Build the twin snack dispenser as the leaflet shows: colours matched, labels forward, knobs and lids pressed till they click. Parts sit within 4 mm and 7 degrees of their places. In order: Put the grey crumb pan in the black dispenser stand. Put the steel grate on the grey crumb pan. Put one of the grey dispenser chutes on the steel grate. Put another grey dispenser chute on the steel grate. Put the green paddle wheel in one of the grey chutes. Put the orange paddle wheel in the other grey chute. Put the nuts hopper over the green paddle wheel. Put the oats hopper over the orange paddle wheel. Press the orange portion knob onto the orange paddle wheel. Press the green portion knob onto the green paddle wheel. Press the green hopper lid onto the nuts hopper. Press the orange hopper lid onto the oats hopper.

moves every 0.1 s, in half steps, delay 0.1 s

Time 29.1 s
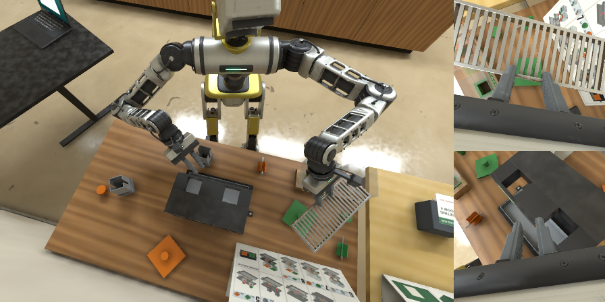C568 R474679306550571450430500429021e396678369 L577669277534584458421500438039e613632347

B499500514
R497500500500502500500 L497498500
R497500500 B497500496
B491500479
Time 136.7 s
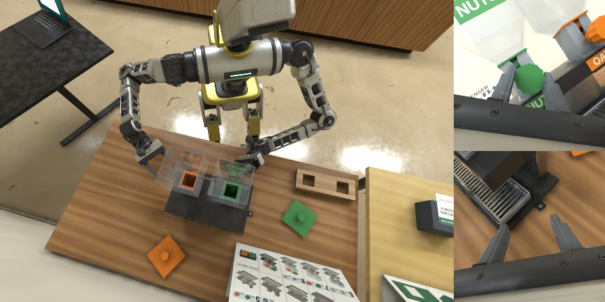C568 R434708313544571445423500437063e395677414 L505687300441461430432571518040e603692367

L494500477
L494500477
L493502473
L494504475
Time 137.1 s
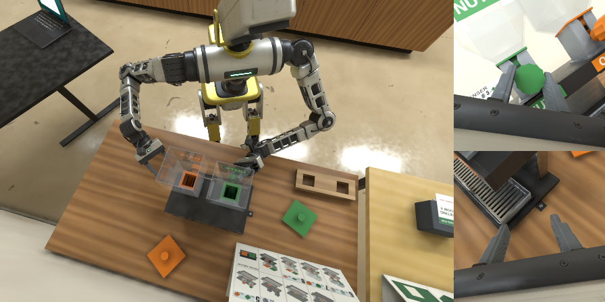C568 R434708314544571445423499437063e395677414 L504687298440461430432571518040e601692365

L496506476
L497506483
L500506492
L501506499
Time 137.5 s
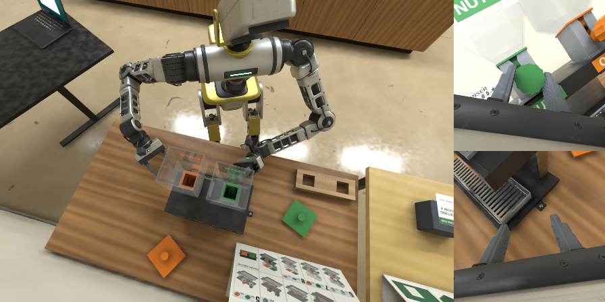C568 R434708314544571445423499437063e395677414 L504686298440460430432571518040e601692365

L503506506
hold
hold
hold
hold
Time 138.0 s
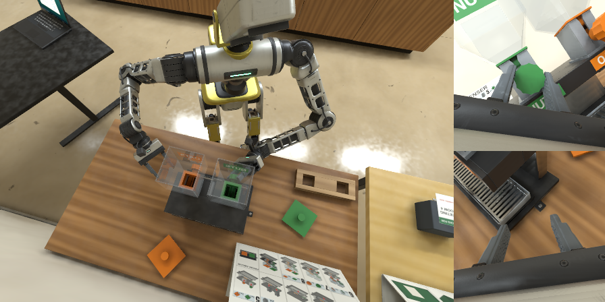C568 R434708313544571445423500437063e395677414 L504687299440461430432571518040e601692366

L501502501
hold
L500504503
hold
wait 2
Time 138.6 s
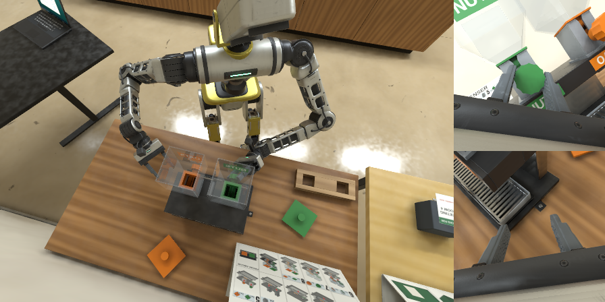C568 R434708314544571445423500437063e395677414 L504687299441461430432571518040e601692366

L500502500503500500522
hold
hold
hold
L507504507
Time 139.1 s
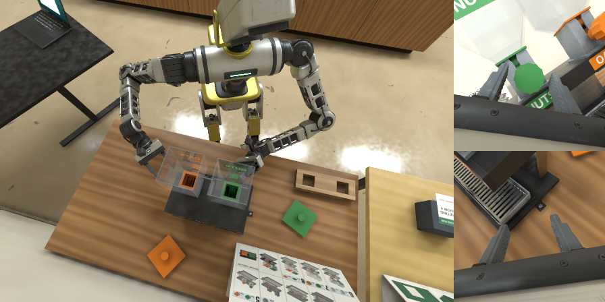C568 R434708314544571445423500437063e395677414 L504688299441461429432571518062e601693366

L517510520
L528518534
L537524545
L540524548
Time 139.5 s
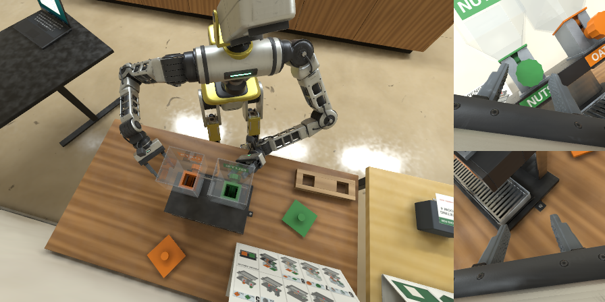C568 R434708314545571445423500437063e395677414 L508690303441462429432571519062e605692369

L537522545
L527516532
L513508516
hold
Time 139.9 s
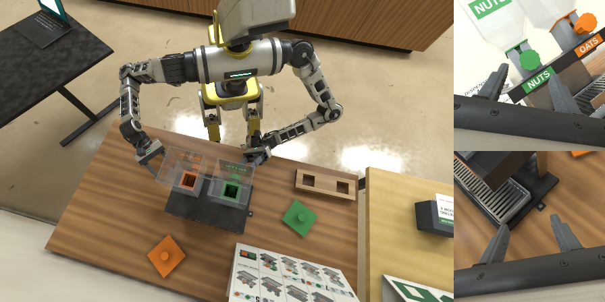C568 R434708314545571445423500437063e395677414 L515694311441462429432571519062e611691376

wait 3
L499500499
hold
L500498497
hold
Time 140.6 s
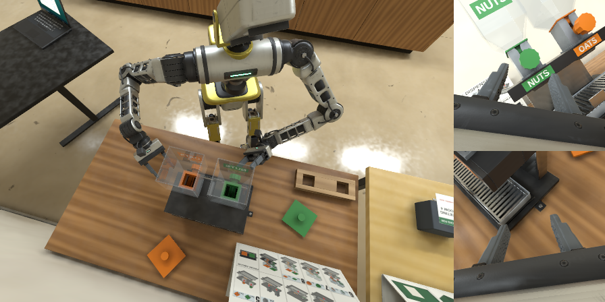C568 R434708314544571445423500437063e395677414 L516695312441462429432571519062e611691376

L500500500
hold
L510502493506496503500e501498499
L527504482517488511500e504500507
L547510467528478517500
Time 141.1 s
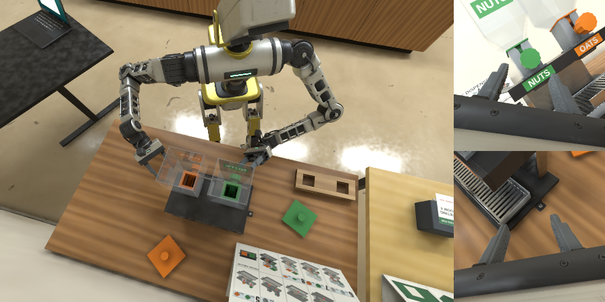C568 R434708314544571445423500437063e395677414 L516695311442462428431570519062e611691376

L561516459538470521500
L569520453544466524500
L572524453545464525500
L573526455545464525497
